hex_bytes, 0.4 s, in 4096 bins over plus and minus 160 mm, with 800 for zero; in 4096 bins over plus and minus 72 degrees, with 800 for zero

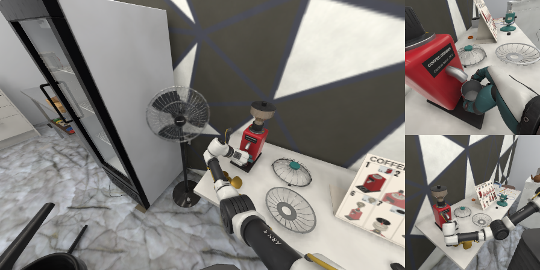R 249 571 562, 41 71 58, 82 0 -57, 48, tips 15 14 125, 24 75 125, 6 78 125, -10 40 62, -21 39 56. Base. Camera 641, 1 60 80, 100 -1 0

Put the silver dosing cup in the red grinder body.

7D98077C5800800800A868008008008008008008008008008018007DE7F97FE7ED800800800
